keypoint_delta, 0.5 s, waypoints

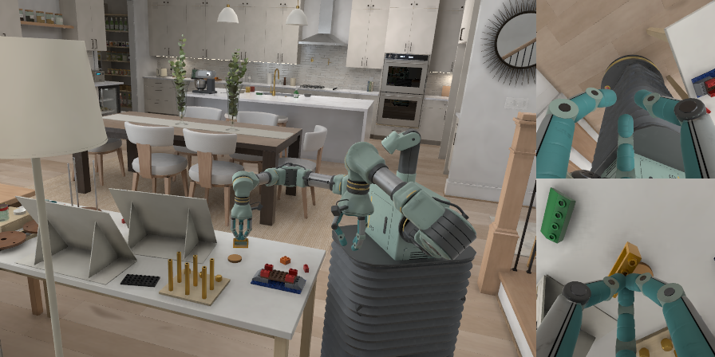R -78 743 1580, 0 100 0, 7 0 -100, 0, tips 0 -8 147, 6 4 147, -6 4 148. L 254 490 1036, 0 100 0, -96 0 29, 24, tips 0 19 147, 18 -10 147, -18 -10 147. Base. Camera 833, 1 29 96, 100 -5 0

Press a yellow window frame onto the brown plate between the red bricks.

R634466344507499502494499503t500510496i487492492m512492492 L500500499495500502504500500t500500500i500500500m500500500 B500500500
